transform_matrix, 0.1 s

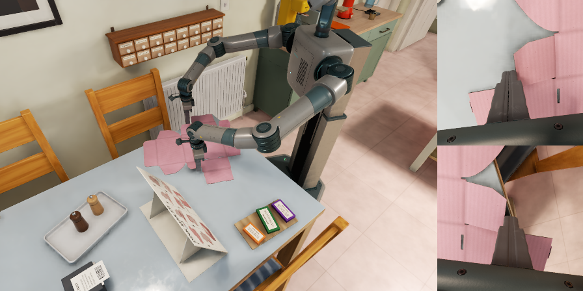R 686 -195 33, 0 -1 -100, -3 -100 1, 0. L 695 194 34, 0 1 -100, -3 -100 -1, 0. Base. Camera 835 1104 1100, -19 -69 -70, -97 24 2
right matrix: 1.000 -0.029 0.002 0.686 -0.029 -1.000 -0.007 -0.195 0.002 0.007 -1.000 0.033; gripper: 0.000
left matrix: 1.000 -0.027 -0.004 0.695 -0.027 -1.000 0.010 0.194 -0.004 -0.010 -1.000 0.034; gripper: 0.000
base: 0.000 0.000 0.000

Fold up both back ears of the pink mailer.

right matrix: 1.000 -0.028 0.002 0.686 -0.028 -1.000 0.001 -0.203 0.002 -0.001 -1.000 0.010
left matrix: 1.000 -0.027 -0.005 0.695 -0.027 -1.000 0.002 0.202 -0.005 -0.002 -1.000 0.010; gripper: 0.005
